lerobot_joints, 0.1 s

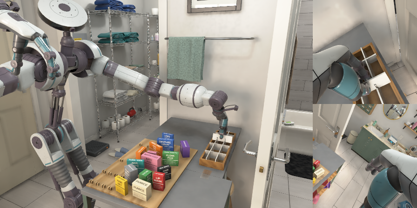R joints 3 77 65 119 90 -107 19, 405 -562 1390, 0 0 -100, 100 0 0, 119, tips 21 -14 152, 30 130 154, 6 130 155. L joints 79 18 -54 48 29 -97 106, 913 257 889, 1 -22 -98, -7 -97 21, 0, tips 21 -48 153, 34 -67 155, 9 -69 154. Torso joints 526. Base. Camera 952 -1081 1490, -31 90 -29, 95 32 -1
{"right_j1.pos": 3.2, "right_j2.pos": 77.4, "right_j3.pos": 65.0, "right_j4.pos": 119.4, "right_j5.pos": 90.1, "right_j6.pos": -106.6, "right_j7.pos": 18.7, "right_grip.pos": 100, "right_thumb_x.pos": 21.3, "right_thumb_y.pos": -13.6, "right_thumb_z.pos": 151.9, "right_index_x.pos": 30.0, "right_index_y.pos": 129.6, "right_index_z.pos": 153.6, "right_middle_x.pos": 5.7, "right_middle_y.pos": 130.3, "right_middle_z.pos": 154.5, "left_j1.pos": 78.8, "left_j2.pos": 17.7, "left_j3.pos": -53.8, "left_j4.pos": 48.0, "left_j5.pos": 29.1, "left_j6.pos": -97.0, "left_j7.pos": 106.1, "left_grip.pos": 0, "left_thumb_x.pos": 21.4, "left_thumb_y.pos": -48.0, "left_thumb_z.pos": 153.3, "left_index_x.pos": 34.1, "left_index_y.pos": -66.7, "left_index_z.pos": 154.8, "left_middle_x.pos": 9.0, "left_middle_y.pos": -68.7, "left_middle_z.pos": 154.4, "t1.pos": 526.2, "forward.pos": 0.0, "left.pos": 0.0, "turn_left.pos": 0.0}

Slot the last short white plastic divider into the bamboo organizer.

{"right_j1.pos": 3.2, "right_j2.pos": 77.4, "right_j3.pos": 65.0, "right_j4.pos": 119.3, "right_j5.pos": 90.1, "right_j6.pos": -106.5, "right_j7.pos": 18.7, "right_grip.pos": 100, "right_thumb_x.pos": 21.2, "right_thumb_y.pos": -13.5, "right_thumb_z.pos": 151.9, "right_index_x.pos": 30.0, "right_index_y.pos": 129.5, "right_index_z.pos": 153.6, "right_middle_x.pos": 5.7, "right_middle_y.pos": 130.2, "right_middle_z.pos": 154.5, "left_j1.pos": 79.2, "left_j2.pos": 16.1, "left_j3.pos": -57.5, "left_j4.pos": 48.0, "left_j5.pos": 24.2, "left_j6.pos": -98.6, "left_j7.pos": 108.7, "left_grip.pos": 0, "left_thumb_x.pos": 25.0, "left_thumb_y.pos": -61.0, "left_thumb_z.pos": 149.3, "left_index_x.pos": 32.9, "left_index_y.pos": -60.2, "left_index_z.pos": 153.0, "left_middle_x.pos": 8.1, "left_middle_y.pos": -63.6, "left_middle_z.pos": 152.3, "t1.pos": 526.1, "forward.pos": 0.0, "left.pos": -0.1, "turn_left.pos": 0.0}
